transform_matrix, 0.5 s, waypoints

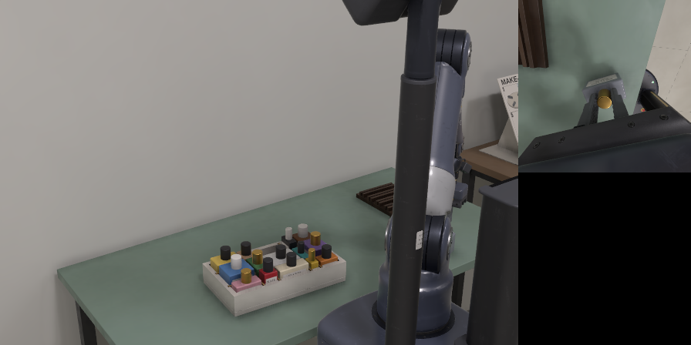R 295 -316 65, 0 0 -100, -92 -39 0, 25. Base. Camera -799 908 899, 77 -49 -39, -55 -84 -2
matrix: 0.394 -0.919 -0.001 0.295 -0.919 -0.394 0.002 -0.316 -0.003 0.000 -1.000 0.065; gripper: 0.025
base: 0.000 0.000 0.000

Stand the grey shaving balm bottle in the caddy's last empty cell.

matrix: 0.394 -0.919 0.000 0.296 -0.919 -0.394 0.001 -0.315 -0.001 0.000 -1.000 0.081; gripper: 0.000
base: 0.001 0.000 0.001
